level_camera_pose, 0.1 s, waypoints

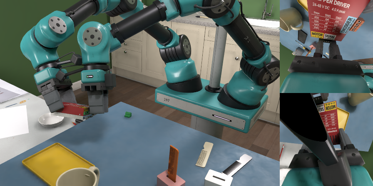R -210 347 665, 39 80 -45, -25 -38 -89, 66. L -108 345 642, 6 92 -40, 24 37 90, 19. Camera 478, 0 42 91, 100 -1 0
R447587416539580455475462411066 L473586410506592460524537590019

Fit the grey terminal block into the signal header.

R449587416540580455476462411056 L473586410505592460524537590000
